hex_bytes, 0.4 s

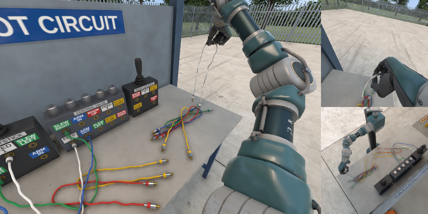R 244 122 679, -24 90 37, 84 0 54, 0, tips 17 42 107, 19 51 108, 7 45 63, -10 43 56, -22 42 51. Base. Head -42 36. Camera 536, 0 59 81, 100 0 0

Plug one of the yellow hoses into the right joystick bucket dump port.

8AE72978E8298077B1FFF800800800800800800800800800800800800800800800800800800800800
